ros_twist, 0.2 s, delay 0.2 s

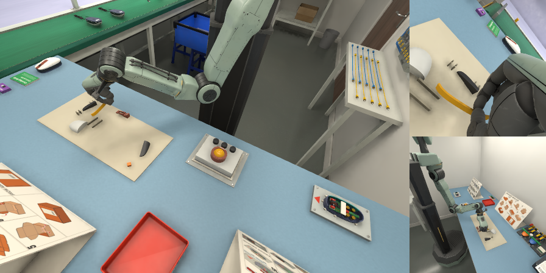R 164 -530 60, -16 4 -99, -38 -93 2, 0, tips 22 46 129, 25 63 131, 8 54 78, -14 50 70. Base. Camera 766 -151 621, -64 6 -76, -4 99 11

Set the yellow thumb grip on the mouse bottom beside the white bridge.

twist: {linear: {x: 0.156, y: 0.190, z: 0.080}, angular: {x: 0.11, y: -0.03, z: 0.42}}
gripper: {position: 0.001}
thumb: {thumb_x: 0.000, thumb_y: 0.000, thumb_z: 0.000}
index: {index_x: 0.000, index_y: 0.000, index_z: 0.000}
middle: {middle_x: 0.000, middle_y: 0.000, middle_z: 0.000}
ring: {ring_x: 0.000, ring_y: 0.000, ring_z: 0.000}
cmd_vel: {linear: {x: 0.000, y: 0.000}, angular: {z: 0.00}}
